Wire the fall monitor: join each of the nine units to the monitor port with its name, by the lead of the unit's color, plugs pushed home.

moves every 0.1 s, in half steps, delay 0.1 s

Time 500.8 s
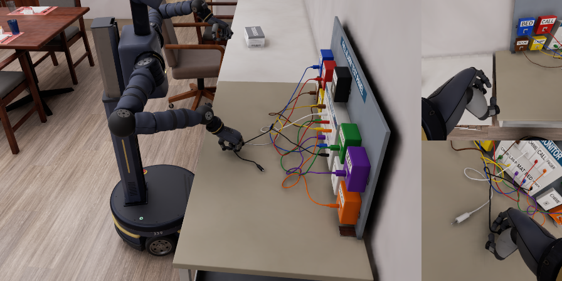C535 R513733566500600505600500504002t518534606i518560608m506544570r490540564l479539559e419669524 L510679733509587451402500481013t517473607i517433607m506457574r490460566l479461559e418659799

Rt500496500i499506500m500500502
Rm500500502
R500498500t500496500i499505499m500500502
R500496500t500496500i499504499m500500502
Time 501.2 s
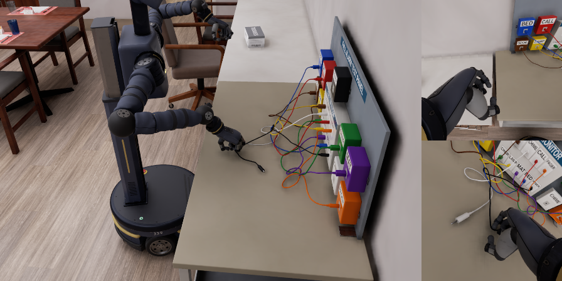C535 R513733566500600505600500505010t517530606i517567608m506543572r490540566l479539559e419669524 L510679733509587451402500481013t517473607i517433607m506457574r490460566l479461559e418659799

R500492500t499494500i499506499
R500486500
R501478498i500501500
R504466495i500498500
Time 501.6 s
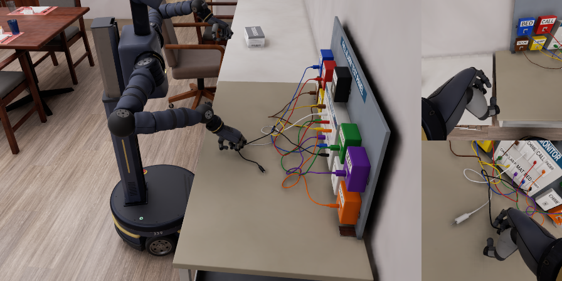C535 R513731566500600505600500504019t517525606i517573607m506543574r490540566l479539559e418669524 L510679733509587451402500481013t517473607i517433607m506457574r490460566l479461559e418659799

R506458492i500497500
R510456487i500497500
R515460484t501503500i501496500
R520468480t500503499i500497499m500500499r500500499
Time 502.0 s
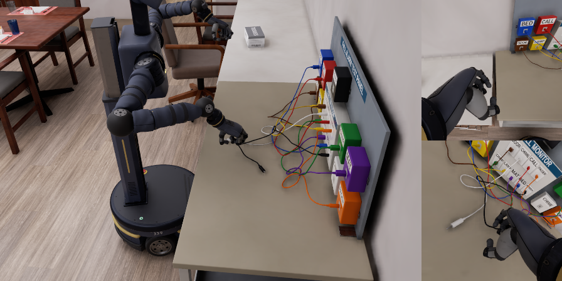C535 R514722564500600505600499505019t517523606i517571607m506543574r490540566l479539559e418668524 L510679733509587451402500481013t517473607i517433607m506457574r490460566l479461559e418659799

R523476480t501512496i502490496m500500497r500500498l500501498
R514486488t500501500i500498500m501500500r500501500l500501500e510508500
Rt501507498i501492498m500500499r500500499l500500499e504506501
R500500500500500500500t500495502i499504502m500500502r500500501l500500501
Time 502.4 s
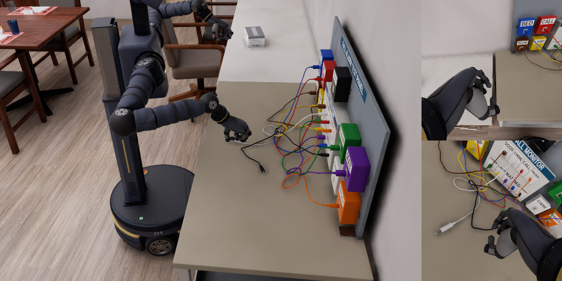C535 R518717560500600505600500505007t517531604i518564605m506543572r490540565l478539558e420669523 L510679733509587451402500481013t517473607i517433607m506457574r490460566l479461559e418659799

Ri499504502
R498498499500502500500
R495492494503518500500
R490482490506536499500
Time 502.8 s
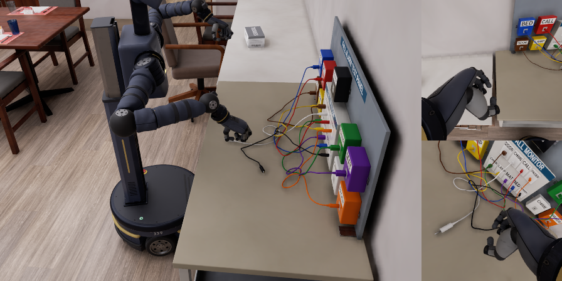C535 R518717560500600505600500504013t517527606i517567608m506543574r490540566l478539559e420669523 L510679733509587451402500481013t517473607i517433607m506457574r490460566l479461559e418659799

R486476489508548499500
R485474486508554499500e489510502
R485474484510556497500e495510504
R486474485508556496500e502508501
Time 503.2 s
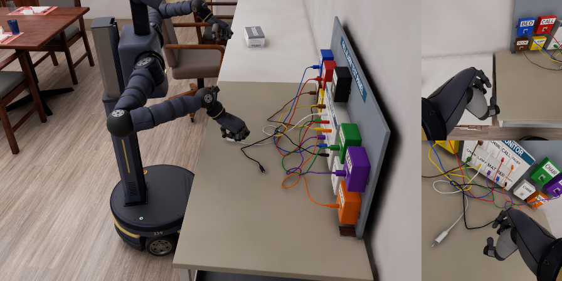C535 R515712558503599510596500471014t517526606i517568608m506543574r490540566l478539559e417670524 L510679733509587451402500481013t517473607i517433607m506457574r490460566l479461559e418659799

R488476483508556496500
R493478482508556496500
R504482478506556495500
R512488477506556492500
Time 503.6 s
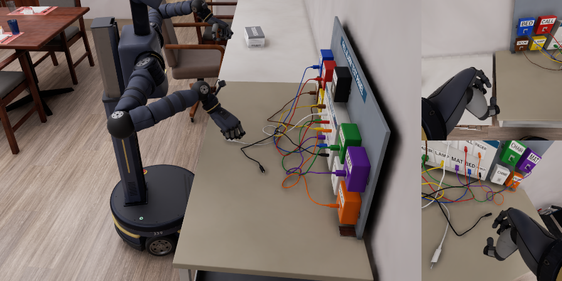C535 R513707554512598514575500434014t517526606i517568608m506543574r490540566l478539559e418670524 L510679733509587451402500481013t517473607i517433607m506457574r490460566l479461559e418659799

R518498479506556492500
R522504481505556494500
R525508484503556492500
R527510488502556491500
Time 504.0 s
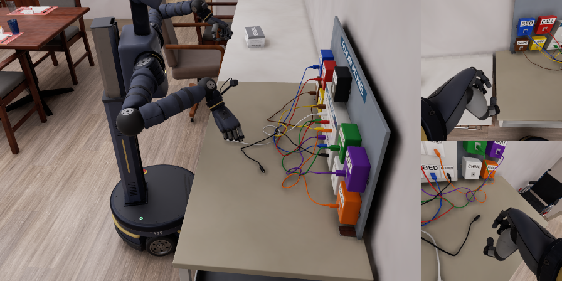C535 R517706549523597510542500409014t517526606i517568608m506543574r490540566l478539559e428667522 L510679733509587451402500481013t517473607i517433607m506457574r490460566l479461559e418659799

R526510489502556491500
R527512490502556491500
R527514490500558490500
R526514492497558490500
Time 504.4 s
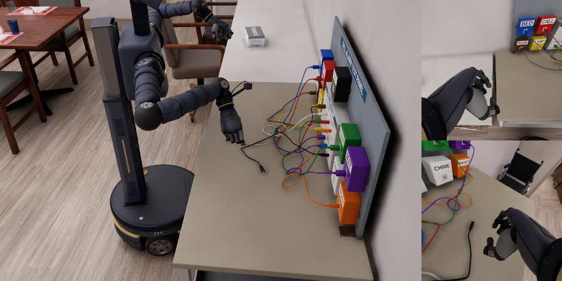C535 R523708546531595500501500400014t517526606i517568608m506543574r490540566l478539559e444662523 L510679733509587451402500481013t517473607i517433607m506457574r490460566l479461559e418659799

R526514492497556490500e576478522
R526514492497556490500e572478524
R526514492497556490500e572486527
R528516493496556492500e570494530
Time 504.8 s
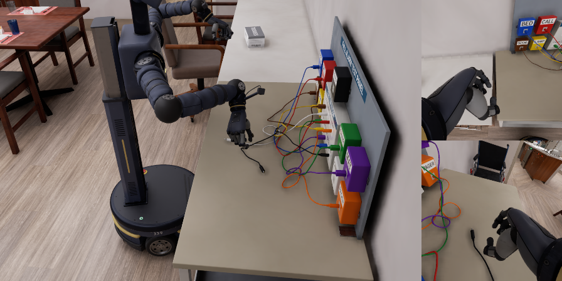C535 R529711544535592484459500409014t517526606i517568608m506543574r490540566l478539559e460658527 L510679733509587451402500481013t517473607i517433607m506457574r490460566l479461559e418658799

R528520493495556494500e569496534
R528520493493556492500e565498536
R526518495492556494500e561498538
R525520494492554494500e557496540
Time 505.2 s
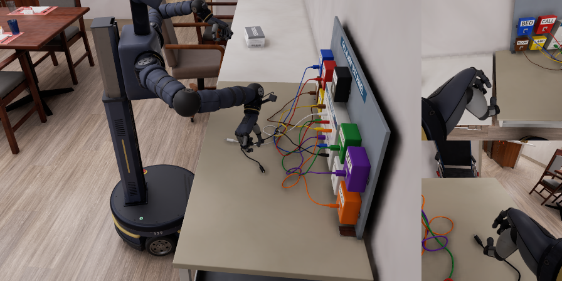C535 R535715542530589466425500434014t517526606i517568608m506543574r490540566l478539559e475657534 L510679733509587451402500481013t517473607i517433607m506457574r490460566l479461559e418659799

R519524494492550494500e553500539
R515524496492546497500e545508536
R510530497496530499500e534502531
R506536499498514499500e522500521 Le500500500
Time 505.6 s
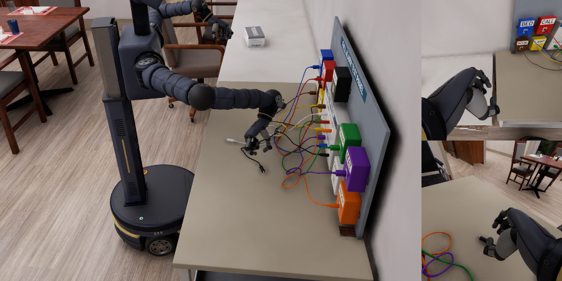C535 R539720540517586452406500467014t517526606i517568608m506543574r490540566l478539559e487657543 L510679733509587451402500481013t517473607i517433607m506457574r490460566l479461559e418658799

R503524500
R500514500500502500500
R498508499
hold
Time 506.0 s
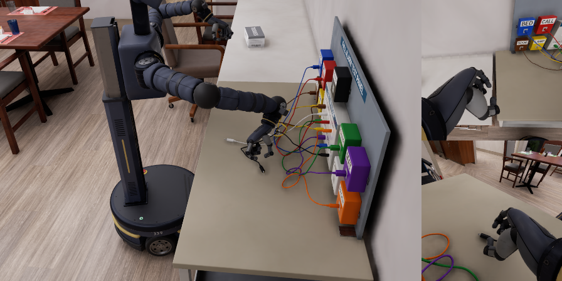C535 R539726540513585450404500474014t517526606i517568608m506543574r490540566l478539559e490658546 L510679733509587451402500481013t517473607i517433607m506457574r490460566l479461559e418658799

R500500500
hold
hold
R498518503501502498500
R497534508501506498500
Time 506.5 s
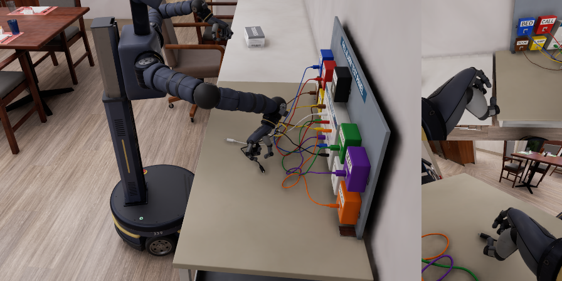C535 R539726540513586450403500474014t517526606i517568608m506543574r490540566l478539559e490658546 L510679733509587451402500481013t517473607i517433607m506457574r490460566l479461559e418658799

R498538509
R501532506
R499524502
R498516499
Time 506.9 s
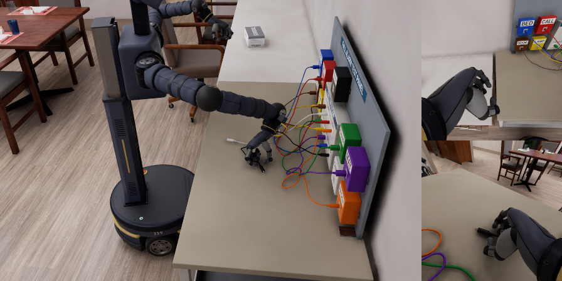C535 R539734541512586450403500476014t517526606i517568608m506543574r490540566l478539559e492661548 L510679733509587451402500481013t517473607i517433607m506457574r490460566l479461559e418658799

R500510500
R500504500
hold
Rt500504500i500496500
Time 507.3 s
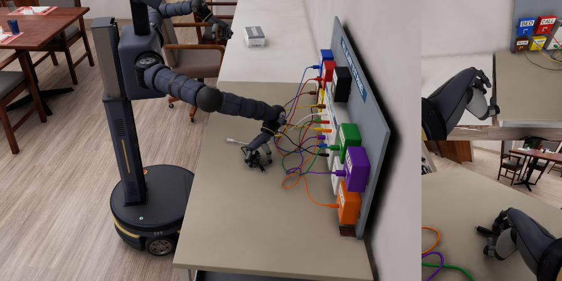C535 R539736541512586450403500476014t517526606i517568608m506543574r490540566l478539559e493662548 L510679733509587451402500481013t517473607i517433607m506457574r490460566l479461559e418658799

Rt500505500i501495500
Ri501495500
Ri501495500
Rt500501500i500495500
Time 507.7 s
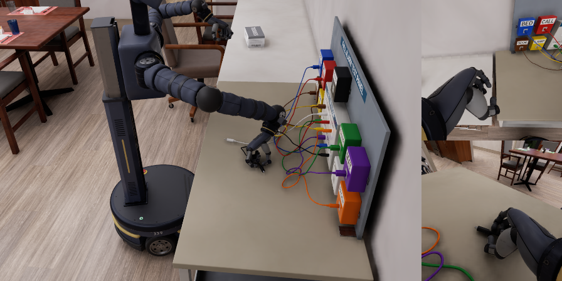C535 R539736541513586450403500476007t517531606i518563608m506543574r490540566l478539559e492662548 L510679733509587451402500481013t517473607i517433607m506457574r490460566l479461559e418658799

Rt500502500i500495500
Rt500503500i500495500
Rt500503500i501495500
Rt500503500i501495500
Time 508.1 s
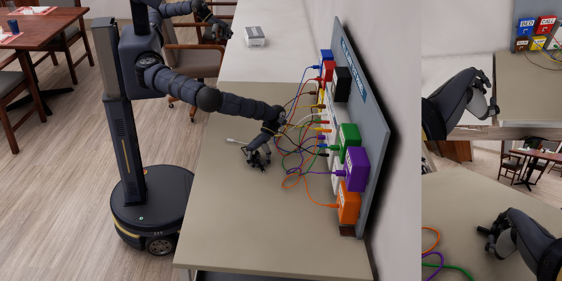C535 R539736541513586450403500476001t517534606i518557608m506543574r490540566l478539559e492662548 L510679733509587451402500481013t517473607i517433607m506457574r490460566l479461559e418658799

Rt500503500i501495499
Rt500503500i500495499
Rt500501499i500497499
Rt501506496i501493496m500500498r500500498l501500499
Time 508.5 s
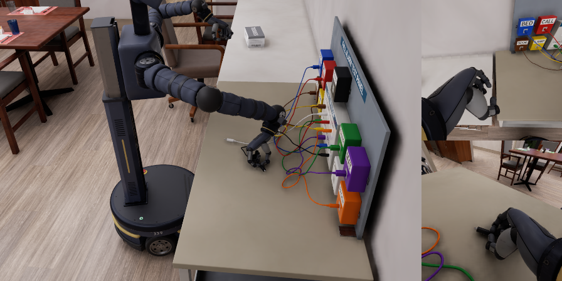C535 R539736541513586450403500476000t517536607i519552608m506543574r490540566l478539559e492662548 L510679733509587451402500481013t517473607i517433607m506457574r490460566l479461559e418658799

Rt502512493i503489492m500500497r500500497l501500497
Ri502489493m500500497
R500494500m500500497r500500497l500500498
R500488500t501510495i502491494m500500497r500500497l500500498
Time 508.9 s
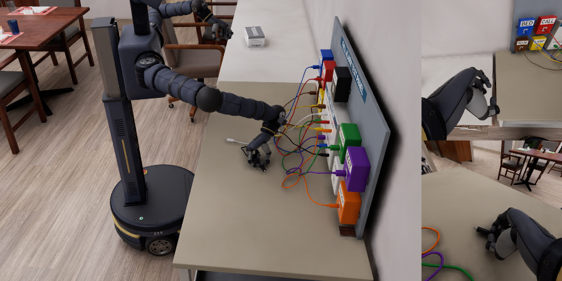C535 R539736541513586450403500476000t517536606i519552608m507543571r490540563l479539557e492662548 L510679733509587451402500481013t517473607i517433607m506457574r490460566l479461559e418658799

R500478500t501506497i501493496m500500497l501501498
R500468500m500500497r500500497l501501498
R500454500m500500497l500501498
R500442500t501507497m500500497r500501497l500500498
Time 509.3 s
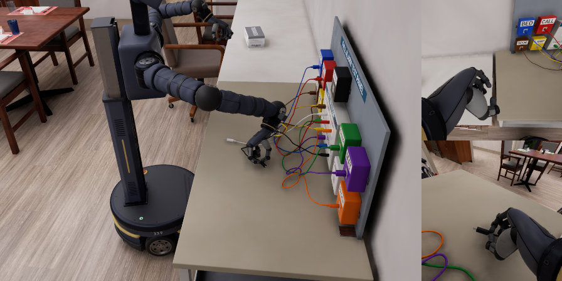C535 R539730541513586450403500476000t517536606i520552609m507543567r490540560l479540554e492660547 L510679733509587451402500481013t517473607i517433607m506457574r490460566l479461559e418658799

R500432500
R498434499m500501497l500501498e491458496
R498458499500502500500r499501499
hold
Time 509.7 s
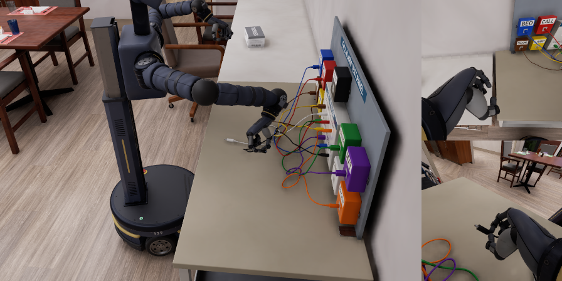C535 R539716541513586450403501476000t518536607i520551608m507544564r490541557l479541552e489654545 L510679733509587451402500481013t517473607i517433607m506457574r490460566l479461559e418659799

hold
Rr500501499
R500500500
hold
hold
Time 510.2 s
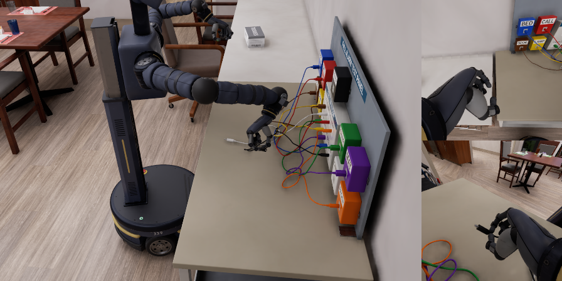C535 R539716541512586450403501477000t518536607i520551608m507545563r490542556l478542551e489652546 L510679733509587451402500481013t517473607i517433607m506457574r490460566l479461559e418659799

R502500501
hold
hold
hold
R518476513503484502500
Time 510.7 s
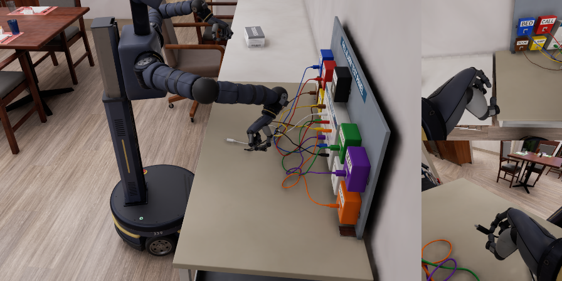C535 R539716541512586450403501477000t518536607i520551608m507545563r490542556l478542551e489652546 L510679733509587451402500481013t517473607i517433607m506457574r490460566l479461559e418659799

R537452528508466503500
R553436539510454503500
R561428543511446506500
R568422543511442508500e512454527
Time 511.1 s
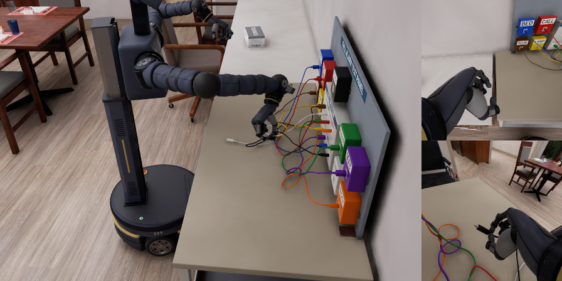C535 R548705548522589460412500452000t518536607i520551608m507545563r490542556l478542551e491648548 L510679733509587451402500481013t517473607i517433607m506457574r490460566l479461559e418659799

R568422543511442508500
R567422545510444510500
R568422546509442512500t501507496i500493495m500501500
R572422544506442512500t501507497r500501499
